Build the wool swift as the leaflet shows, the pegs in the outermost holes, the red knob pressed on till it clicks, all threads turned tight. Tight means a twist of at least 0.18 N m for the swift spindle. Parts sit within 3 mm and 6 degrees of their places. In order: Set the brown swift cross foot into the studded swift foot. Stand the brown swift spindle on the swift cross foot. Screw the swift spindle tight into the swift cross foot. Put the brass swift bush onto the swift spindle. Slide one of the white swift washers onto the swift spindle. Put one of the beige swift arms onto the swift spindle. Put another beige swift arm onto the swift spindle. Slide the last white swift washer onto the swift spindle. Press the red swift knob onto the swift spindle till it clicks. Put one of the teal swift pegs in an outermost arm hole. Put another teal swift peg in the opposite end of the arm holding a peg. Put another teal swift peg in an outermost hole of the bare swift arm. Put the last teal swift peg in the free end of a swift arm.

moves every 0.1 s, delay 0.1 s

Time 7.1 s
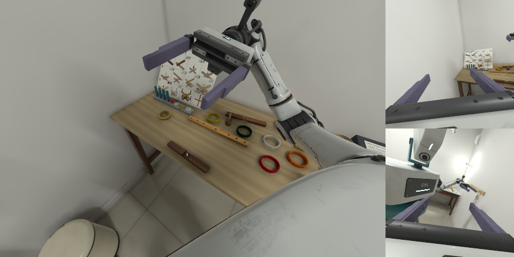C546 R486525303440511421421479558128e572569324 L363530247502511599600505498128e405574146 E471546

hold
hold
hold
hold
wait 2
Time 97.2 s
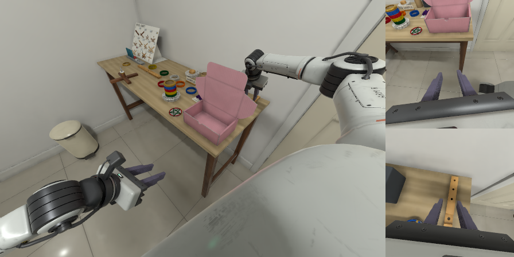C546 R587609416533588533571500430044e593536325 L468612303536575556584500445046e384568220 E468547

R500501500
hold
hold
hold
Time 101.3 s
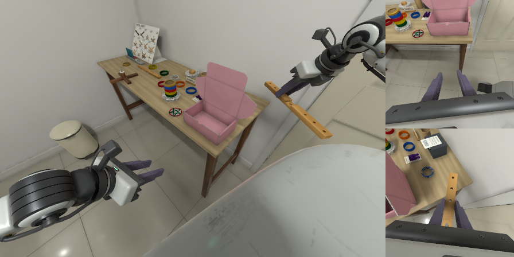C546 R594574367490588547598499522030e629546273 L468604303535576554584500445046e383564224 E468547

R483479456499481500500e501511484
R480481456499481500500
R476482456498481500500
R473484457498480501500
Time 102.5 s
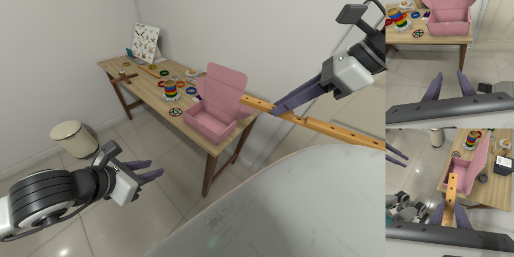C546 R561562327462588528559500581030e629549268 L468604303535576554584500445046e383564224 E468547

hold
hold
R500500500
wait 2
B500500503
B500500512
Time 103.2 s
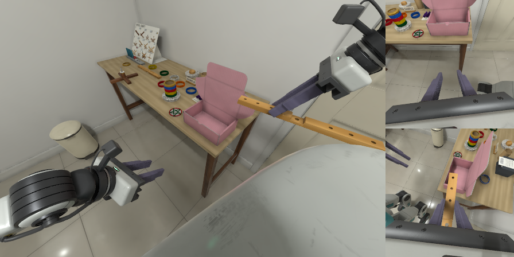C546 R561562327462588527559500581030e629548269 L468604303535576554584500445046e383564224 E468547

B500500524
R499500500 L499500500 B500500537
B500500548
R499500500 L499500499 B500500558
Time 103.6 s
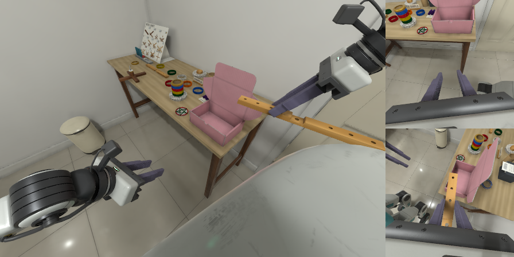C546 R560562327462588527559500581030e628548271 L468604303535576554584500445046e383564221 E468547

B500500565
R499499500 B500500571
B500500574
B500500575
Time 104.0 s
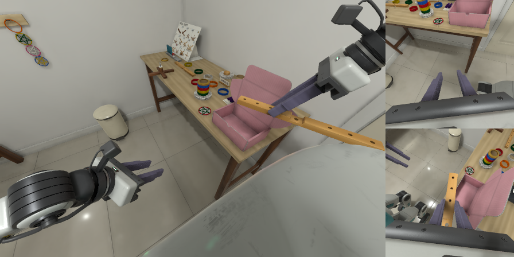C546 R560562327462588527559500581030e628548272 L467604303535576554584500445046e383564220 E468547

B500500574
B500500571
B500500565
B500500557
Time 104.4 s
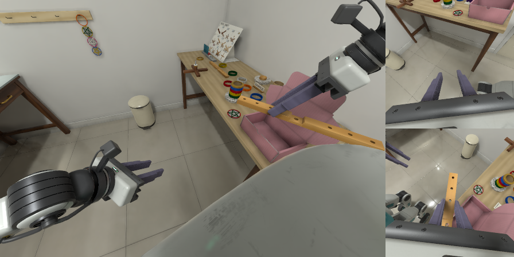C546 R560562327462589527559500581030e628548272 L468604303535576554584500445046e383564220 E468547

R501500500 B500500547
B500500536
B500500525
L501500501 B500500512
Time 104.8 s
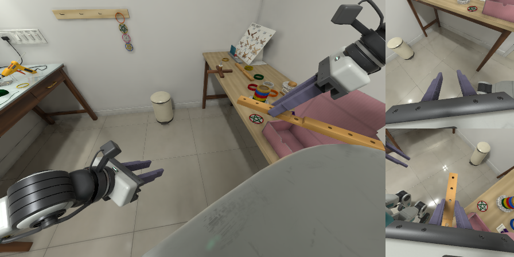C546 R560562327462588527559500581030e629548270 L468604303535576554584500445046e383564222 E468547

R501500499
hold
hold
R500499500
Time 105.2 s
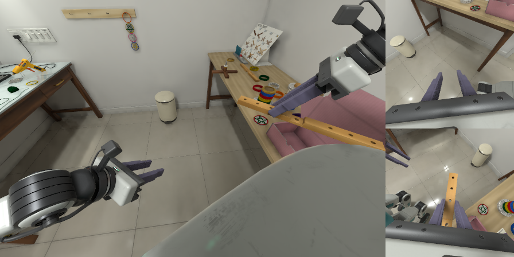C546 R560562327462588527559500581030e629548268 L468604303535576554584500445046e383564224 E468547

hold
hold
R500486500
R500471500
R500460500e497480526
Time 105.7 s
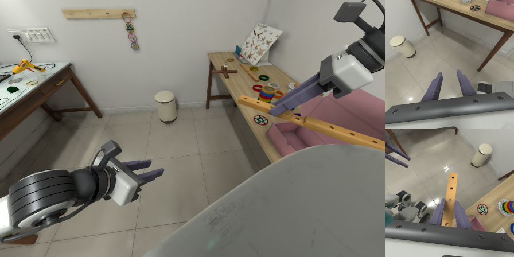C546 R561557327462588527559500581030e629546273 L468604303535576554584500445046e383564224 E468547

R500453500e496472527
R500450500e493471529 Le500500500
R499453500e489476532 Le500500500
R499465500e489483525
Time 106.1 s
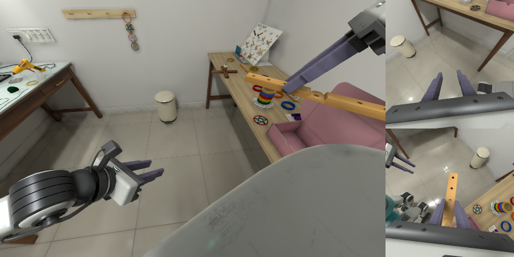C546 R561537327462589527559500581030e626534286 L468605303535576554584500445046e383564224 E468547

R500476500e494485511
R503485498e497486503
R503492498e499492501
R503497498e500495499
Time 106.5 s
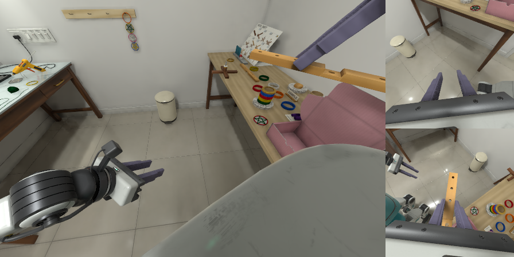C546 R560527328461588528558500581030e624529289 L468605303535576554584500445046e383564224 E468547

Re502496495
hold
hold
hold
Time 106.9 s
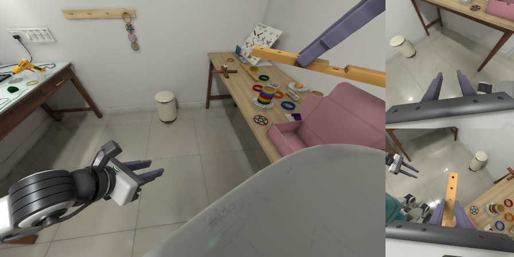C546 R560526327461588527558500581030e625528288 L468604303535576554584500445046e383564224 E468547

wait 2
B502500499
B506500497
B512500494
B517500492
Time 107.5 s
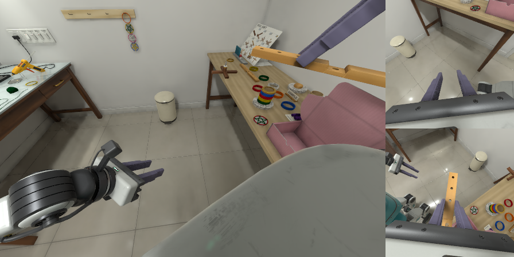C546 R560526327461588527558500581030e624528288 L468604303535576554584500445046e383564225 E468547

B521500490
B525500487
B529499485
B533499483
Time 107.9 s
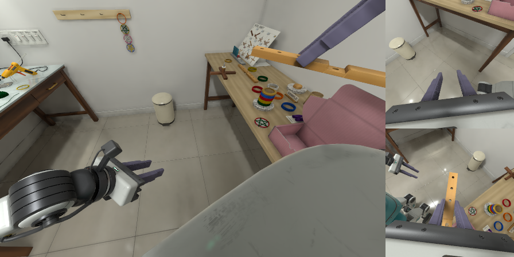C546 R560526327461588527558500581030e624528289 L468604303535576554584500445046e382564226 E468547

B537499481
B542500479
R502501499 B546499478
B549499476
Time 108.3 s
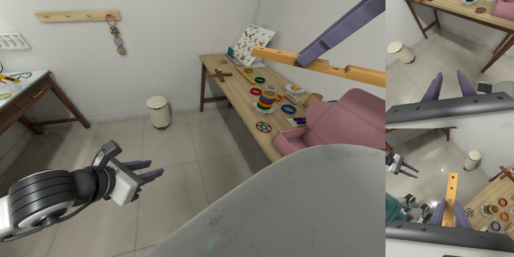C546 R560526327461588527558500581030e624528289 L468604303535576554584500445046e382564227 E468547

B552499474
B555499472
B558498470
B561498469
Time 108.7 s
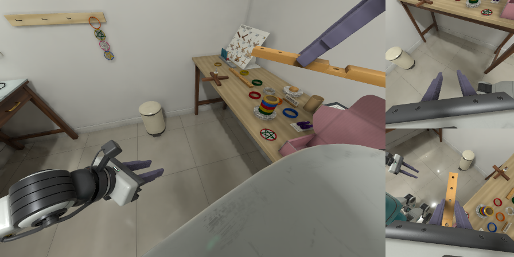C546 R560526327461588527558500581030e624528289 L468604303535576554584500445046e382564228 E468547

B564498468
B566498467
B568498466
B570498465
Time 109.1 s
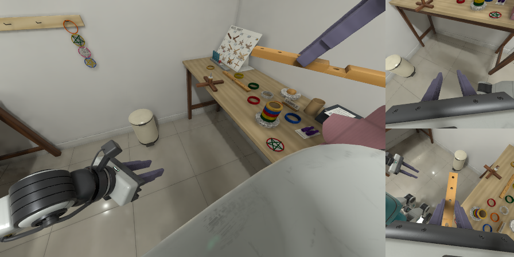C546 R560526327461588527558500581030e624528289 L468604303535576554584500445046e381564229 E468547

B571498464
B572497464
L501500500 B573497464
R503501499 B574497463
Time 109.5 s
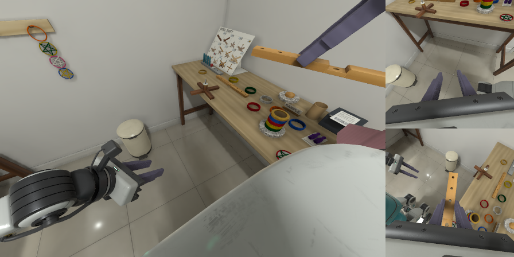C546 R560526327461588527558500581030e624528289 L468604303535576554584500445046e381564229 E468547

B574498462
B574498463
B574498463
B573497463
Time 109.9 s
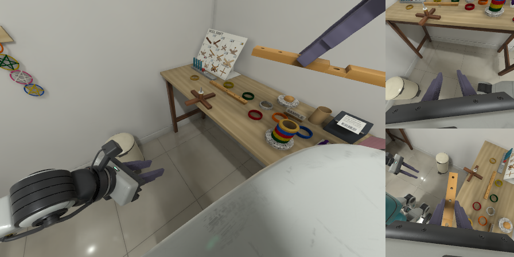C546 R560526327461588528559500581030e624528289 L468604303535576554584500445046e381564229 E468547

B572497464
B571498464
B570498465
B568498466
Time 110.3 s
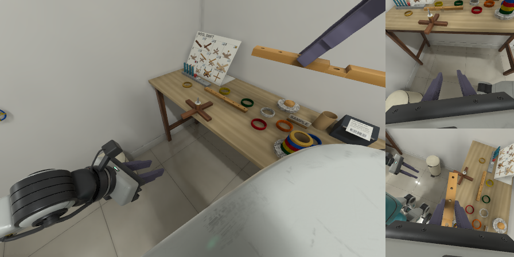C546 R560526327461588528559500581030e624528289 L468604303535576554584500445046e381564229 E468547

B566498467
B564498468
B562498469
B559498470
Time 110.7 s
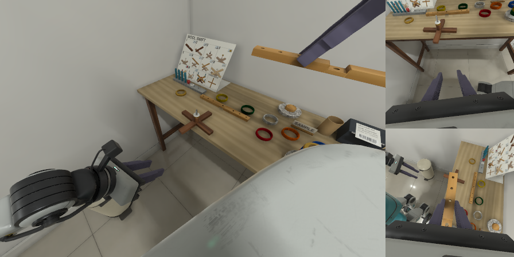C546 R560526327461588528559500581030e624528289 L468604303535576554584500445046e382564228 E468547

R502501499 B555499472
B552499474
B549499476
B546499477
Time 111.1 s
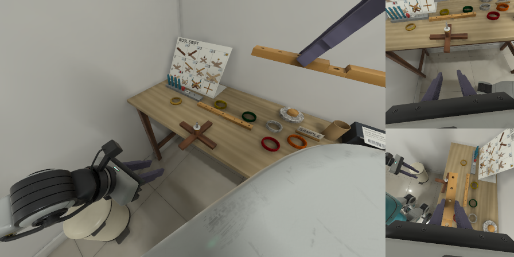C546 R560526327461588528558500581030e624528289 L468604303535576554584500445046e382564227 E468547

L500500500 B542499479
B538499481
B533499483
R502501499 B529500485
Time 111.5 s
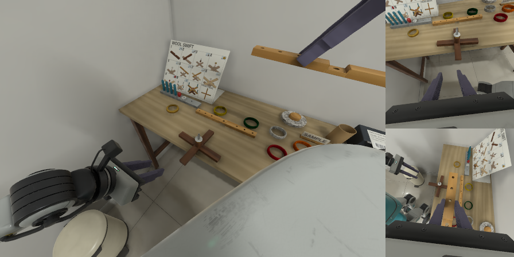C547 R560526327461588527558501581030e625528288 L468605303535576554584500445046e383564226 E468547

B525500487
B521500490
B516500492
B511500494
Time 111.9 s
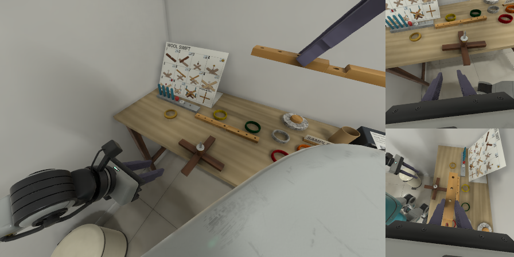C547 R560526327461588527558501581030e625528288 L468605303535576554584500445046e383564225 E468547

B507500497
hold
hold
hold
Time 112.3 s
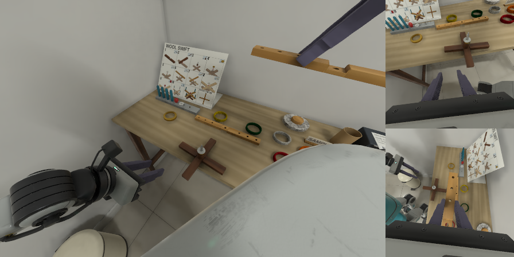C547 R560526327461588527558501581030e625528287 L468605303535576554584500445046e383564224 E468547

hold
L499500500
hold
hold
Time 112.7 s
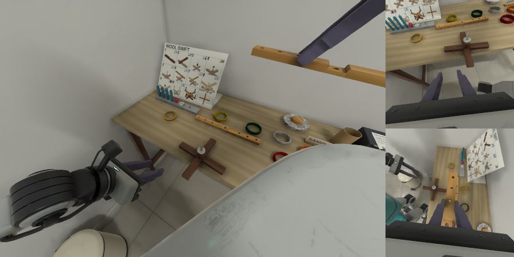C546 R560526327461588528558500581030e625528288 L468604303535576554584500445046e383564224 E468547

R499501501500500500500 L499500502500499500500
R493508504e503497492 L492501510500493500500
R486517509e505495486 L484501521500486500500
R479525513e505491483 L475501532500479500500
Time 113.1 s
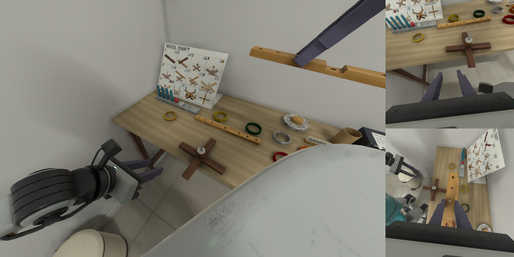C546 R558529329461588527558501581030e626527285 L465605306531576557588500452046e384565225 E468547

R473532516e502493492 L469502540500474500500
R469535516 L468502540500474500500
R467536514500501500500 L472501535500476500500
R466536511 L479501525500482500500
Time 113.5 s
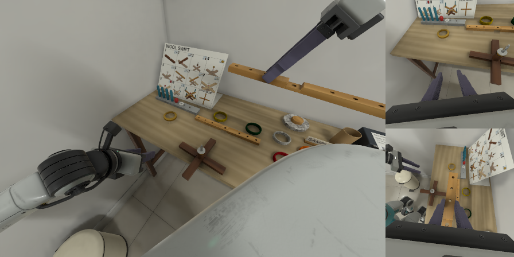C546 R546543335461588527559501581030e625526287 L453606323509577563599500486046e390568234 E468547

R465535509 L487500515500489501500
R464535506501500500500 L493500508501494501500
R464535504 L497500504
R464535502 L499500501500499500500
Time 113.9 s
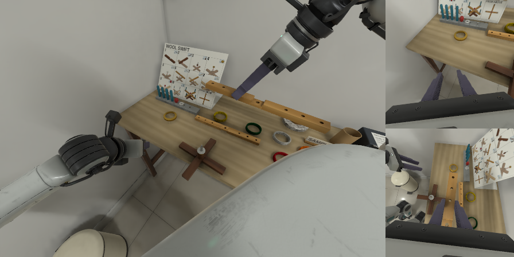C546 R530559339462588528559500580030e619532299 L448606329499577564600500502046e392568237 E468547

R464535500
R465535497
R465534495500501500500
R465534492
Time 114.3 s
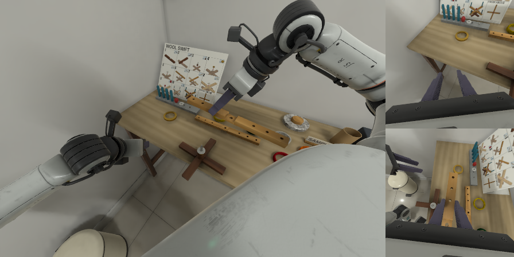C546 R515574339462588528560500580030e608545313 L447606329498577564600500502046e393568237 E468547

R465534490
R469531489
R473527489
R481520491
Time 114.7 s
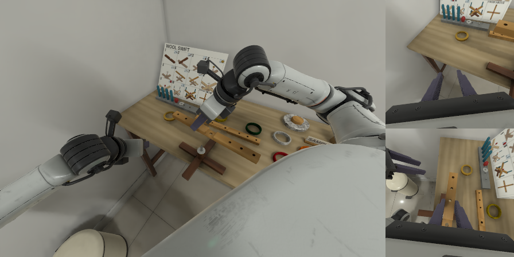C546 R500589335462588528560500580030e595557321 L447606329498577564600500502046e393568237 E468547

R488513494
R494506497
R498502499
R499501499
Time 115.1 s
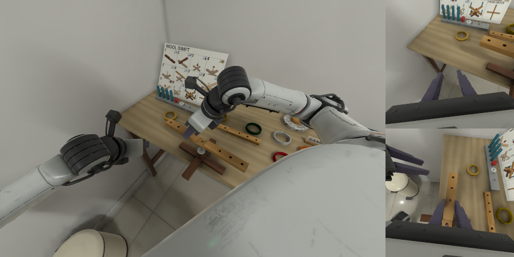C546 R495594332462588528560500580030e591560322 L448606329498577564600500502046e393568237 E468547

hold
hold
hold
hold
R501501500499500498500
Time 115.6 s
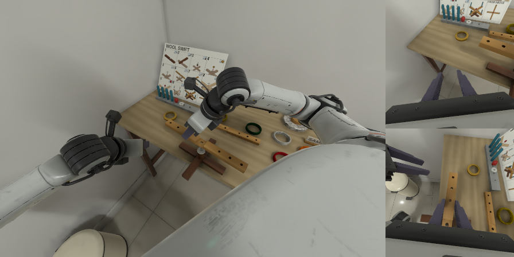C546 R495594332462588528560500580030e591560322 L447606329498577564600500502046e393568237 E468547

R502504499499500497500
R501505499
R501505500
R501506500
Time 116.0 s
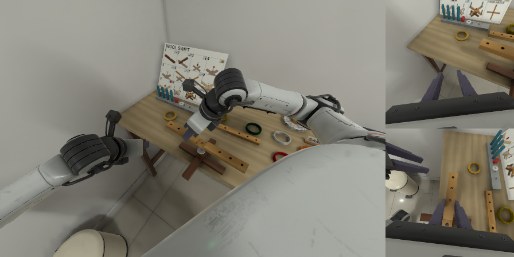C546 R496596332464589527560499580030e590561322 L447606329498577564600500502046e393568237 E468547

R501509500
R500510500
R500510500
R500512500
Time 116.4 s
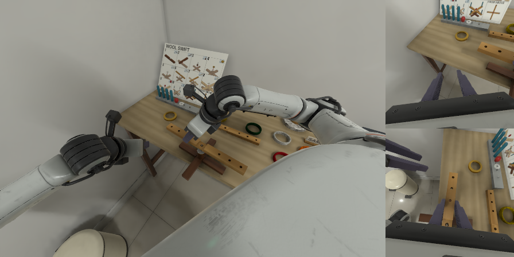C546 R496600332464589527560499580030e591562321 L447606329498577564600500502046e393568237 E468547

R500514500
R500511500
R500507500
R500503500
